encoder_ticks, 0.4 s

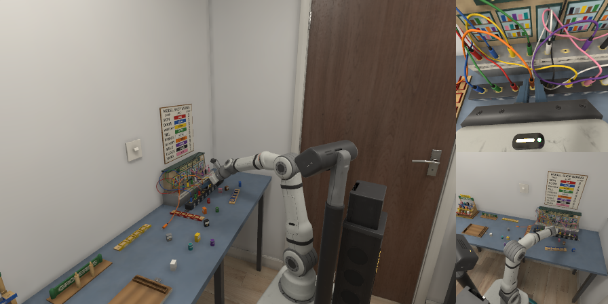R joints 13 7 104 48 30 -62, 664 -54 72, 75 21 -63, 26 -96 -1, 10. Torso joints 148. Base. Camera -205 836 622, 59 -76 -27, -79 -61 -1
2195,2132,3229,2590,2391,1344,10,148,0,0,2048

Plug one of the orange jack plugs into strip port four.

2194,2146,3248,2622,2373,1307,0,148,0,0,2048
